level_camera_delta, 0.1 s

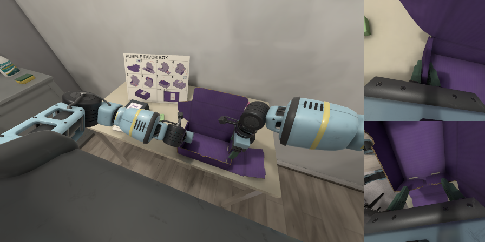R 227 488 260, -1 100 0, 33 0 94, 84. L 19 539 365, 23 79 56, 93 -1 -36, 14. Base. Head 20 50. Camera 573, 0 76 65, 100 0 0

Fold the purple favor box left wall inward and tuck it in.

R501515497499500500501 L495522503500501501497 B500500500
